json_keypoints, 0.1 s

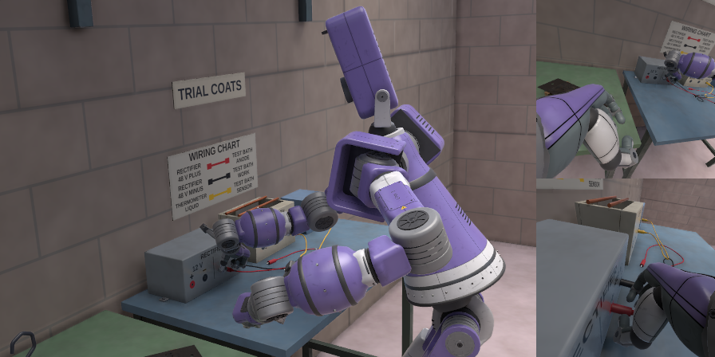R 591 -140 47, 41 -13 -90, -31 -95 0, 13, tips 17 27 106, 17 67 107, 6 43 75, -10 40 66. L 247 394 178, -12 -70 -71, -99 17 0, 13, tips 18 -27 106, 18 -66 108, 6 -44 74, -10 -40 66. Base. Camera -218 1538 784, 36 -91 -23, -93 -35 -5
{"right": {"points": [542.0, -123.9, 155.7, 596.2, -124.1, 47.3, 586.0, -155.7, 47.4], "thumb": [17.2, 27.1, 106.3], "index": [17.3, 67.0, 107.4], "middle": [6.5, 43.5, 74.7], "ring": [-9.9, 40.3, 65.6]}, "left": {"points": [261.7, 477.6, 263.0, 230.6, 396.9, 178.2, 262.9, 391.2, 178.1], "thumb": [17.5, -27.3, 106.5], "index": [17.5, -66.5, 108.1], "middle": [5.9, -43.8, 74.1], "ring": [-9.8, -40.5, 65.9]}, "base": [0.0, 0.0, 0.000]}

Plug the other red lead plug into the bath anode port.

{"right": {"points": [518.4, -129.5, 169.0, 576.6, -128.0, 62.7, 567.5, -160.2, 62.5], "thumb": [17.3, 27.2, 106.3], "index": [17.1, 66.8, 107.3], "middle": [6.5, 43.7, 74.2], "ring": [-9.9, 40.7, 65.9]}, "left": {"points": [261.4, 477.6, 263.2, 230.3, 396.9, 178.4, 262.7, 391.2, 178.2], "thumb": [16.9, -27.5, 105.8], "index": [17.5, -66.4, 108.1], "middle": [5.8, -43.8, 74.1], "ring": [-9.8, -40.9, 65.6]}, "base": [-0.1, 0.0, 0.000]}
